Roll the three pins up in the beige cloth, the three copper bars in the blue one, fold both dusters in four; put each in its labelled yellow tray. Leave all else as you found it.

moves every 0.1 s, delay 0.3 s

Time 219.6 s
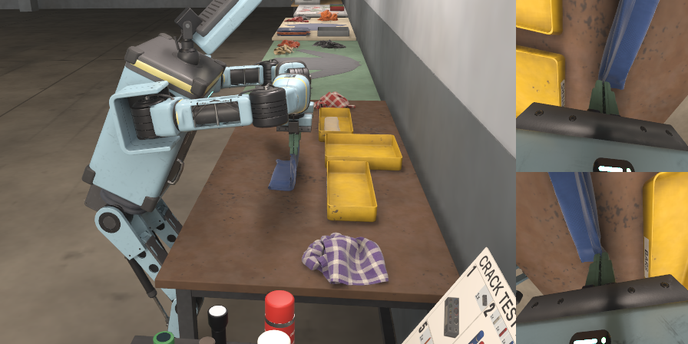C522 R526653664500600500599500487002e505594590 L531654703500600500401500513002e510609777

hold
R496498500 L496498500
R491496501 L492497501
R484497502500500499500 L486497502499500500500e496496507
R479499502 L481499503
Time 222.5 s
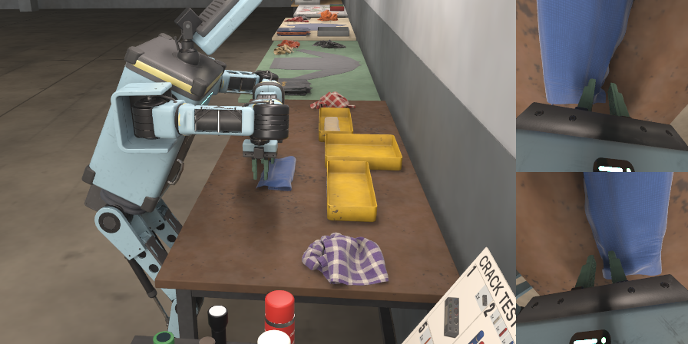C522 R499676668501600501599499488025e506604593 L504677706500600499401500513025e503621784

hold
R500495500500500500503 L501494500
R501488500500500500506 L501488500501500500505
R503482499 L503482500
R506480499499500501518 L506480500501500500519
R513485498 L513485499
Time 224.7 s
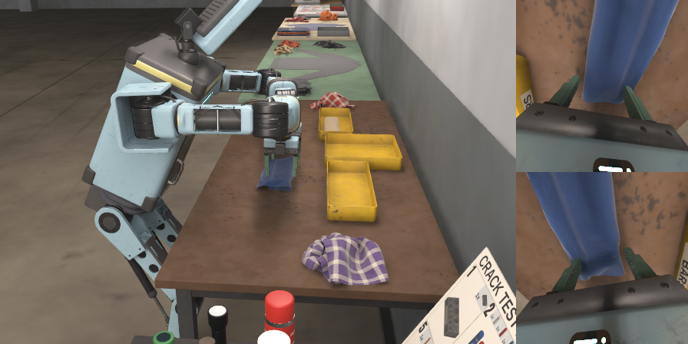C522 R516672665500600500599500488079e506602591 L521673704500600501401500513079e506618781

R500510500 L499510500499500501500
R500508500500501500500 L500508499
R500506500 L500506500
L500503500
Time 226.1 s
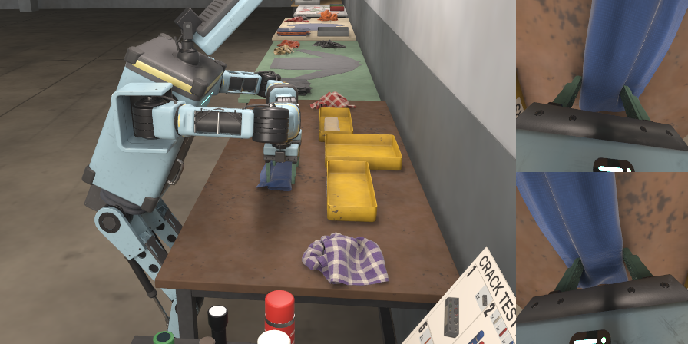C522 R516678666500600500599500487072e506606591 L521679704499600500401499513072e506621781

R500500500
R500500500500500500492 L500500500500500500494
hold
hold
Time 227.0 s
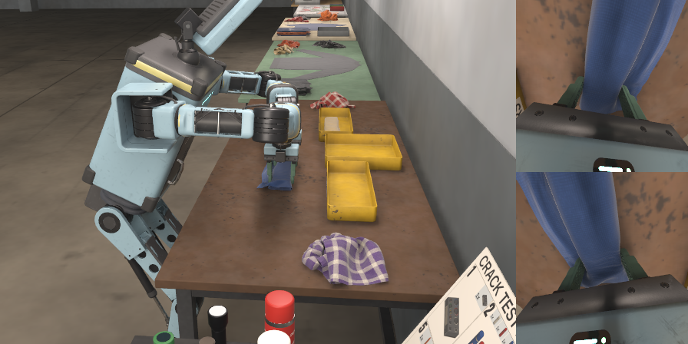C522 R516678666500600500599500486064e506606591 L521679704499600500401499513063e506620781

R500500500500500500490
hold
hold
hold
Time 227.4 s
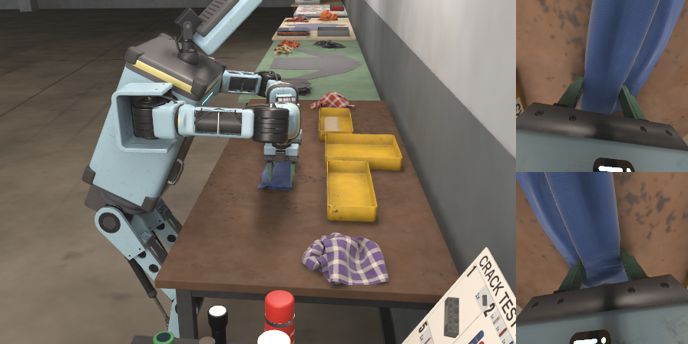C522 R516678666500600500599500487063e506606591 L521679704499600500401499513063e506620781

hold
hold
hold
hold
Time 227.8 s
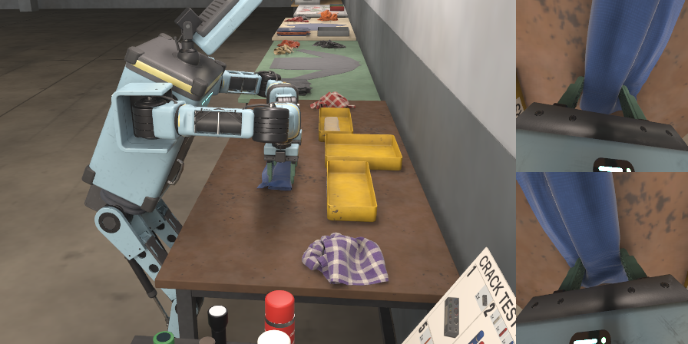C522 R516678666500600500599500486063e506606592 L521679704499600500401499513063e506620781

hold
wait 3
L500500500
R500499500 L500499500
R500497500 L500498500
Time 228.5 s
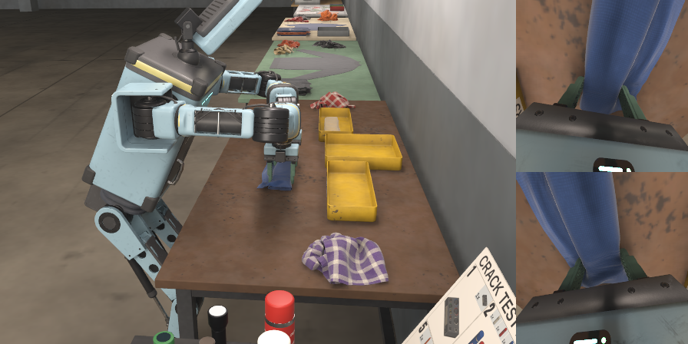C522 R516678666500600500599500486063e506606592 L521679704499600500401499513063e506620781

R500496500 L500498500
R500494500 L501495500
R499493500 L501493500
R500491500 L500491500
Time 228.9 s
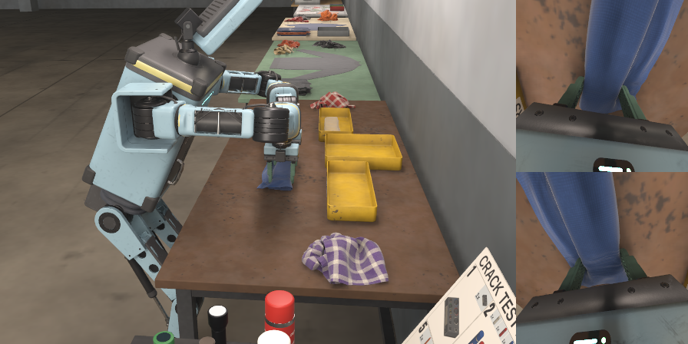C522 R516678666500600500599500487063e506606591 L520679704499600500401499513063e506620781

R501489500 L501489500
R502487500 L502487499
R503486500 L503485499
R504483500 L504483499
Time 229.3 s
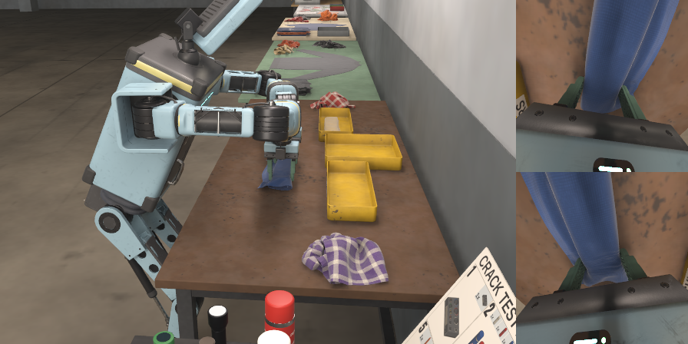C522 R516675666500600500599500487063e506605591 L521676704499600500401499513063e506620781

R505482499 L505483499
R506483499 L506483499
R507484499 L507483499
R508484499 L508484499500499499500
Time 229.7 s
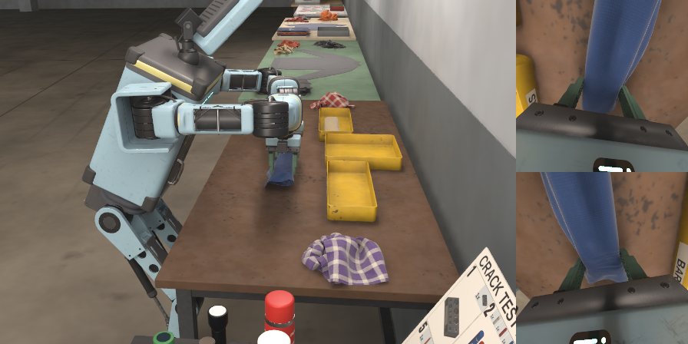C522 R518670665500600500599500487063e506602591 L522671704499600500401499513063e507617780

R508486499 L507487499
R506489500 L506490499
R504492500 L505492499
R502495500
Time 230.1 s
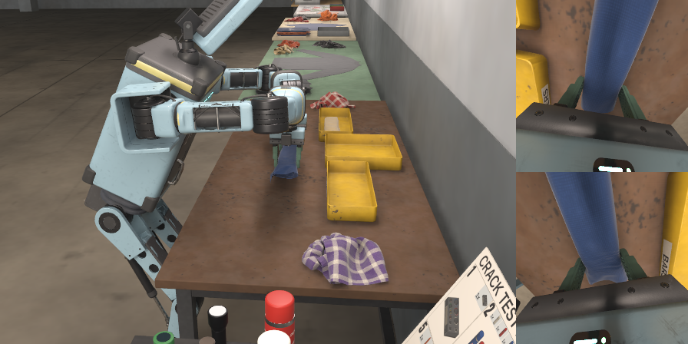C522 R521663665500600500599500487063e506599590 L526664704500600500401500512063e508614780

L501497499
hold
hold
hold
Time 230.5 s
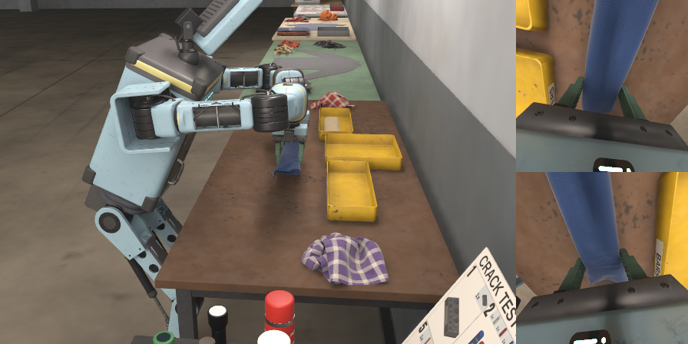C522 R523661665500600500599500487063e506598590 L527662704500600500401500512063e508613779

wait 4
R503497496 L503497495
R507496491501500499500 L507496490
R511495485e496494487 L511495484
R514494481500500499500 L514494480500499499500
R516494479 L515493479
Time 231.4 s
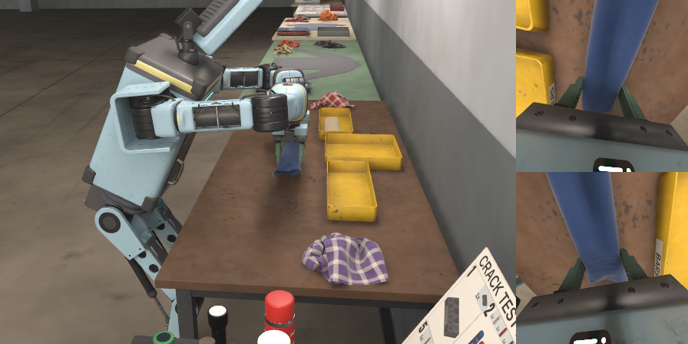C522 R524661664500600499599500487063e506597590 L528662703500600500401500513063e509613778

R515494479500500499500 L515494479499500499500e510495480
R515494479500500498500 L516494479499500498500e509494481
R516494479 L516493479
R516494479500500499500 L515493479
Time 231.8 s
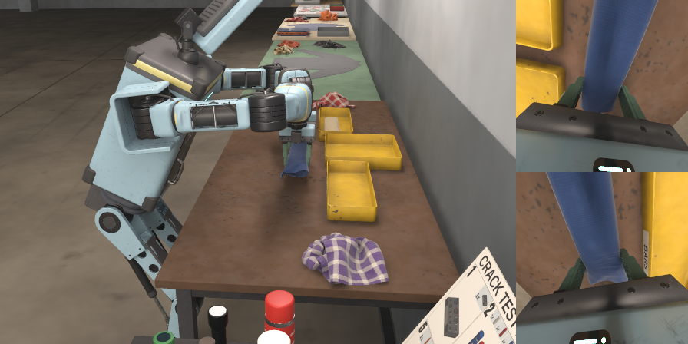C522 R529659656501600500599499487063e504596584 L534660695500600500401500512063e513612770

R516493479500500498500 L516493479499499499500
R517494480 L516494479
R517495481500500498500 L517494481499500499500
R518495481500500498500 L518495481499500498500
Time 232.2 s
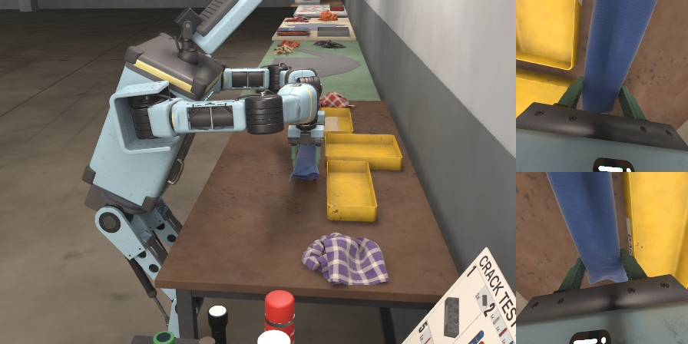C522 R536657647503600500599497487063e502595578 L541658686502600500401502512063e518610761

R520496482499500498500 L519496482
R521497483499500498500 L520497483500499498500
R522498485500500497500 L522497484
R522499485500500497500 L522498485499500498500
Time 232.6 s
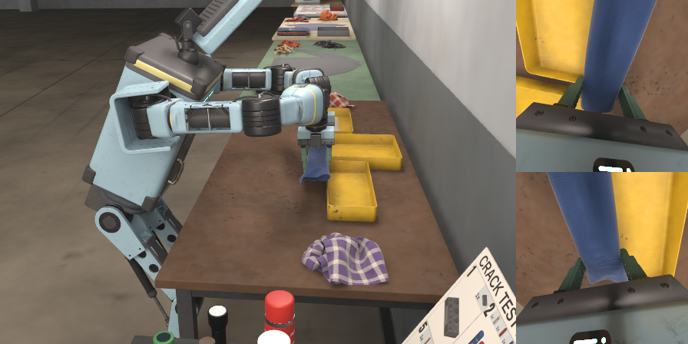C522 R544656639505600500599495487063e500595574 L548657678504600499401504512063e520609752

R522499486500500497500 L522498486499500497500
R522499487499500497500 L522499487499499497500
R523499487499500497500 L523499487e502495477
R523499486 L523499487499500498500e501494478
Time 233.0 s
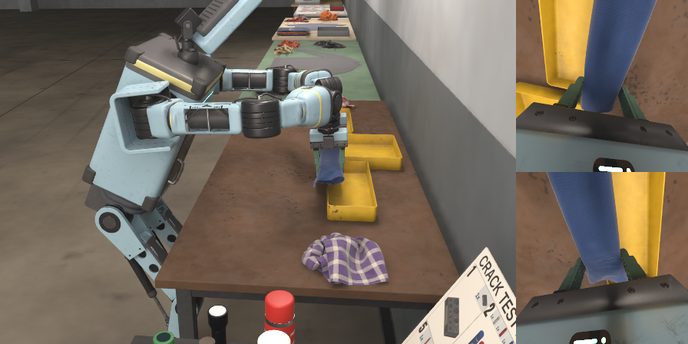C522 R554656632508600499599492488063e500596573 L558656671507600499401507512063e522609742

R522500486500500498500 L522499487499499497500
R519505488500500497500 L519505488
R515512491 L516512491500500498500
R509519495 L509519495500500499500
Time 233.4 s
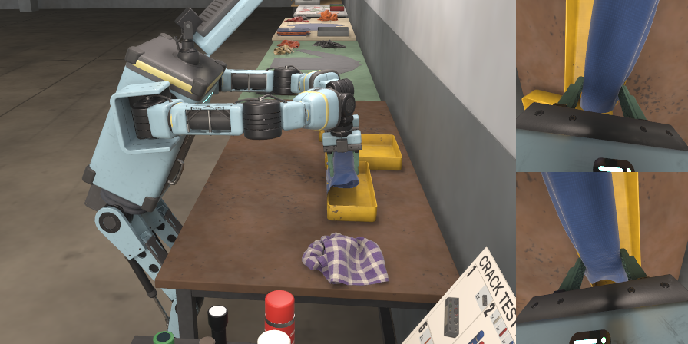C522 R564656626511599499599489488063e501598575 L568657665510600498401510512063e523607733

R503522499500500500500 L503521498
R499518500500500501500 L500519500500499501500
R499512500 L499512500
R499505500 L499505500
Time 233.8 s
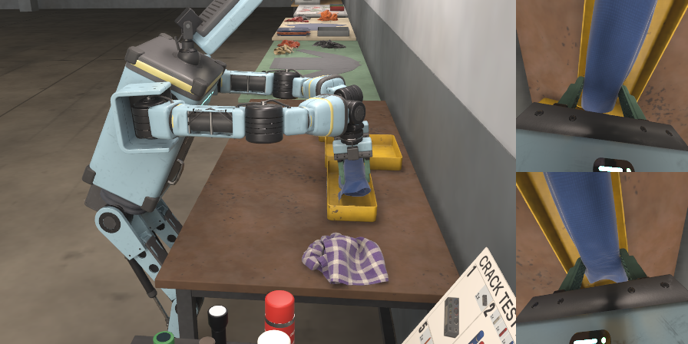C522 R571662622513599499598487488062e502601577 L575663661512599498401512512062e522610725

R498503501500500500490
R499503500 L500501500500500501489
R500503500
hold
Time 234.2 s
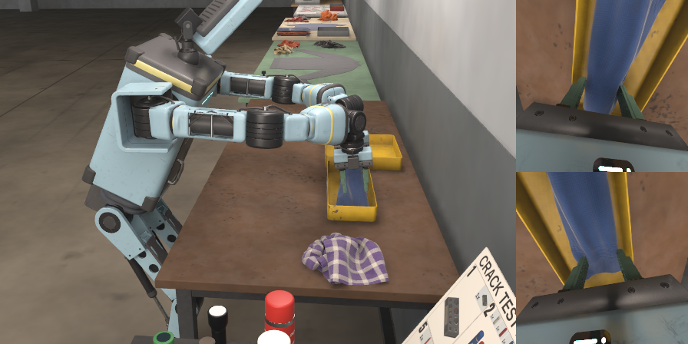C522 R571668622512599499598488488053e502604578 L575669661511599498401512511053e522613724

L499500500
hold
hold
R500500500
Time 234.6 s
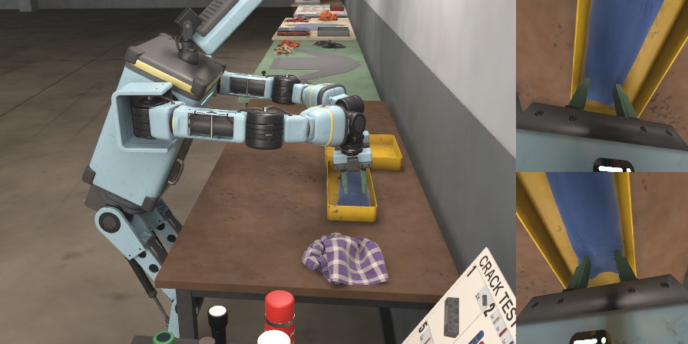C522 R571669622512599499598488488043e502605578 L575669661510599498401511511042e522613723

R497500500 L498500500 B502500500
R494500501 L494500501 B505500500
R492500501 L492500501 B509500500
R490501501 L490500501 B511500500
R488501501 L488500502 B513500500
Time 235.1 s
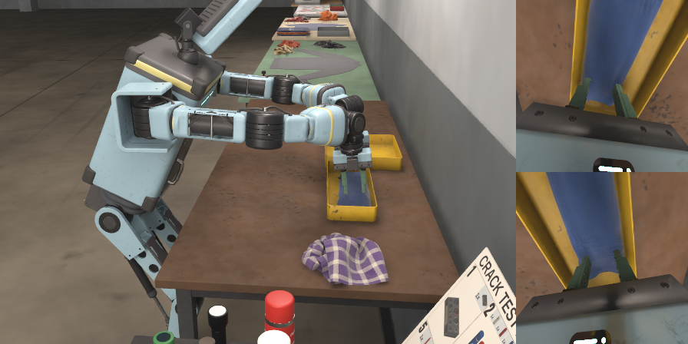C522 R570669622512599499598488488043e502605577 L574669661511599498401511511042e522614724

R486500502 L486500502 B514500500
R487499501 L487500502 B513500500
R489500501 L489500501 B512500500
R490500501 L490500501 B510500500
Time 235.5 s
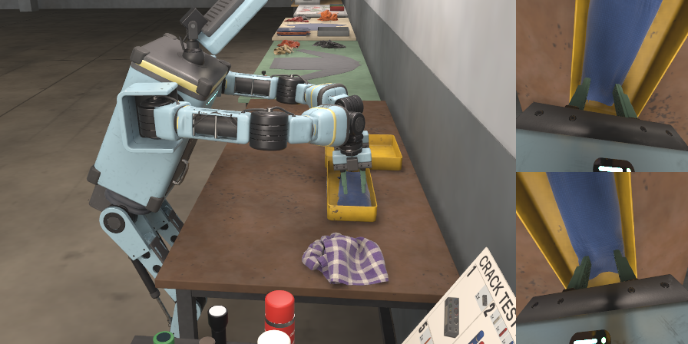C522 R570669622513599499598487488043e505604573 L574669661511599498401511511042e527614727

R492500501 L492500501 B507500500
L495500501 B504500500
R498499501
hold
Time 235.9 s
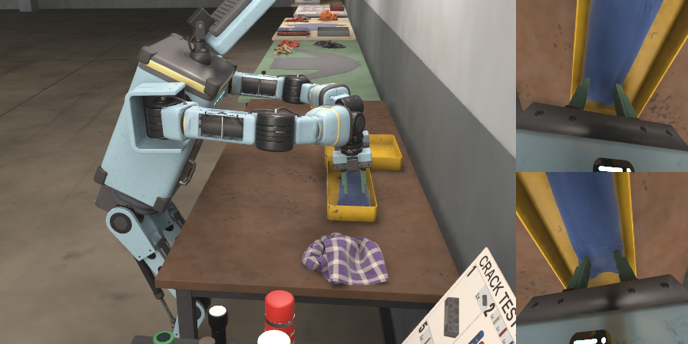C522 R571669622513599499598487488043e509604569 L575669661511599498401511511042e532615730

hold
hold
R500500500
hold
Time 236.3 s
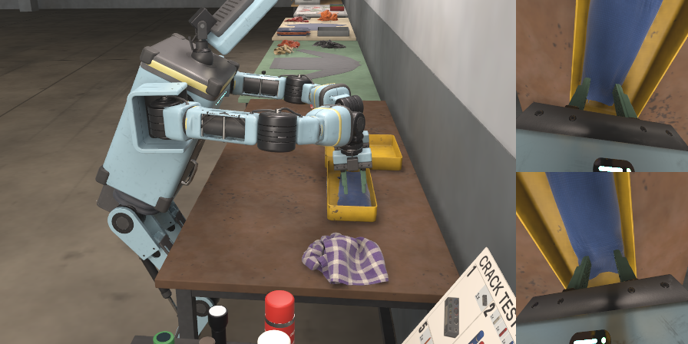C522 R571669622512599499598488488043e510604569 L575669661510599498401511511042e533615731

hold
R497500501500500502495 L497500500500500501495
R493500501500500504486 L493500501501500503487
R488501502501499506500 L488503502501501505500
R485503502501499507497 L485505502501501506496
R487506501500500506500 L487507502501500506500
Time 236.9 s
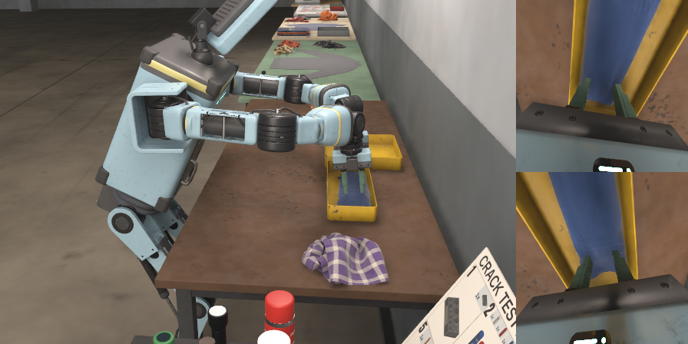C522 R570669622511599499599489488038e510604569 L574669661510599498401510511041e533615731

R491506501500500505500 L491507501501500504500
R495504500
R498501500 L498501500500500501500
hold
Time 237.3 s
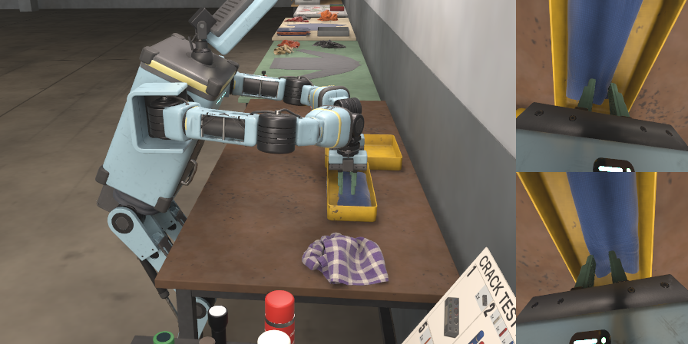C522 R564670623502600500599498488026e510605569 L568672662501600500401501512025e533617732

hold
hold
R501501500 L501501500
R500502500 L501502500
R500502500 L500502500
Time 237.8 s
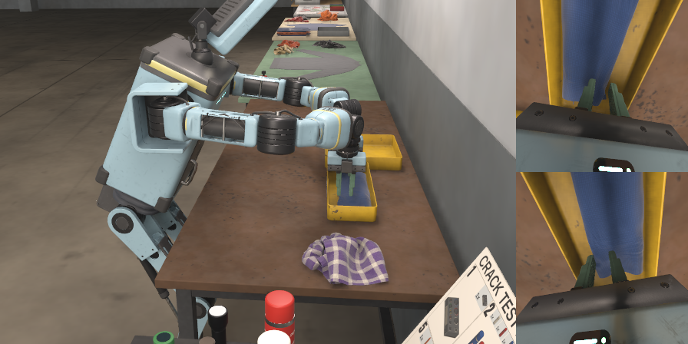C522 R563671623500600500599500488026e510605569 L567672662500600500401500512025e533617732

R500502500 L500502500
R500502500 L500502500
R500502500 L500502500
R500502500 L500502500
